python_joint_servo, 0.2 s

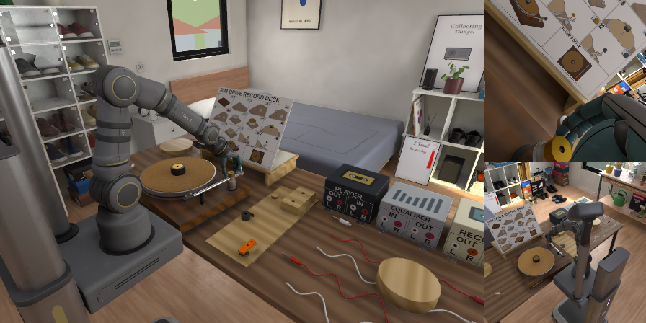R joints -6 5 -10 128 3 10 -2, 472 -13 902, 0 0 -100, 100 -7 0, 30, tips 13 18 104, 18 60 105, 4 60 105. Torso joints 501. Base. Camera -203 -683 1417, 67 60 -44, 66 -75 -2
arm.servo_j([-0.101, 0.092, -0.167, 2.236, 0.050, 0.173, -0.040])
arm.gripper.move(0.030)
arm.move_thumb(0.013, 0.018, 0.104)
arm.move_index(0.018, 0.060, 0.105)
arm.move_middle(0.004, 0.060, 0.105)
torso.move(0.501)
base.move(0.000, 0.000, 0.000)

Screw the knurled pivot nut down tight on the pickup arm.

arm.servo_j([0.454, 0.119, 0.323, 2.210, 0.632, 0.248, -0.885])
arm.move_middle(0.004, 0.061, 0.105)
